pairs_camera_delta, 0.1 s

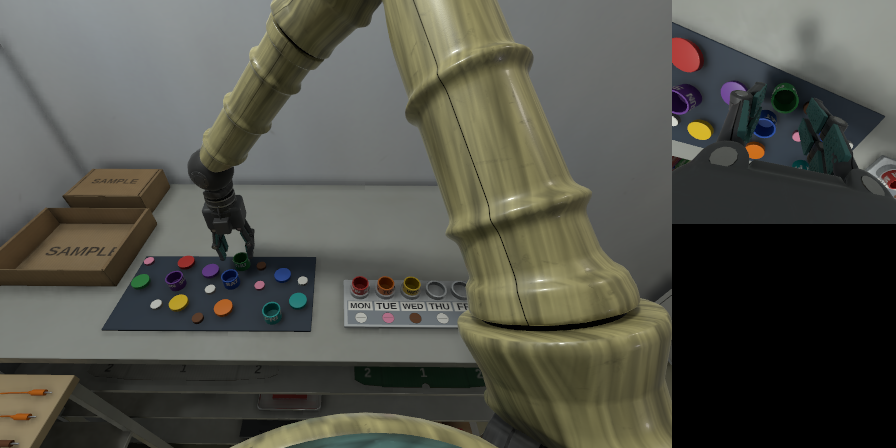R -250 61 768, 0 74 67, 100 -7 7, 54. Base. Head -24 42. Camera 639, 0 -74 -67

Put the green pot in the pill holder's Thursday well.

position x=+0 y=+5 z=+5 rotation rx=+0.1 ry=-0.3 rz=+0.3 | base forward=+0 left=+0 turn_left=+0.0 | head pan=+0.2 tilt=+0.0
